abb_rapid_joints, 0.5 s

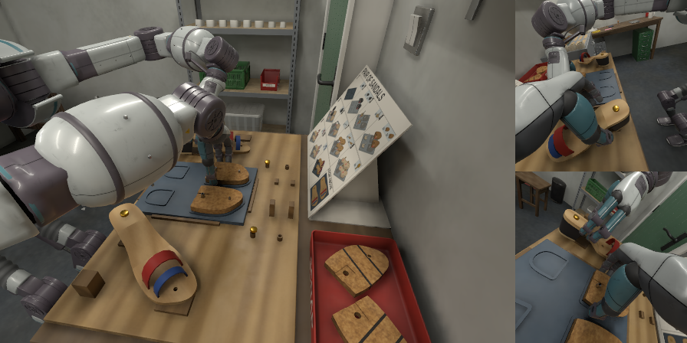R joints 131 24 -92 92 110 -56 -30, 729 138 48, 3 0 -100, -4 100 0, 79, tips 21 5 153, 30 104 155, 5 106 155. L joints 139 69 -99 106 135 -72 -38, 616 264 90, -32 -13 -94, -26 97 -4, 75, tips 22 -10 153, 30 -105 155, 6 -105 155. Torso joints 282. Base. Camera 949 -414 463, -15 79 -59, 98 19 0
T_ROB_R: MoveAbsJ [131.1,24.1,-92.0,92.1,110.2,-55.7,-29.6], vmax, fine, tool0;
T_ROB_R: g_MoveTo 79.2;
T_ROB_R: Set_thumb [21.0,5.1,153.4];
T_ROB_R: Set_index [30.2,103.8,154.8];
T_ROB_R: Set_middle [5.3,105.6,154.6];
T_ROB_L: MoveAbsJ [138.8,68.7,-98.7,105.9,134.6,-72.0,-37.7], vmax, fine, tool0;
T_ROB_L: g_MoveTo 74.9;
T_ROB_L: Set_thumb [21.6,-10.1,153.3];
T_ROB_L: Set_index [29.7,-105.5,154.5];
T_ROB_L: Set_middle [5.7,-105.4,154.5];
Set_torso [282.2];
Set_base [0.0,0.0,0.0];

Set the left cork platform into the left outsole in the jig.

T_ROB_R: MoveAbsJ [131.1,24.1,-91.8,92.1,110.3,-55.8,-29.6], vmax, fine, tool0;
T_ROB_R: g_MoveTo 91.8;
T_ROB_R: Set_thumb [20.9,-1.0,153.3];
T_ROB_R: Set_index [30.2,114.3,154.7];
T_ROB_R: Set_middle [5.5,114.0,154.5];
T_ROB_L: MoveAbsJ [137.8,69.1,-98.8,106.6,134.1,-71.1,-38.0], vmax, fine, tool0;
T_ROB_L: g_MoveTo 58.7;
T_ROB_L: Set_thumb [21.7,-17.7,153.3];
T_ROB_L: Set_index [29.6,-95.9,154.5];
T_ROB_L: Set_middle [5.8,-95.8,154.6];
Set_base [0.1,0.0,0.0];
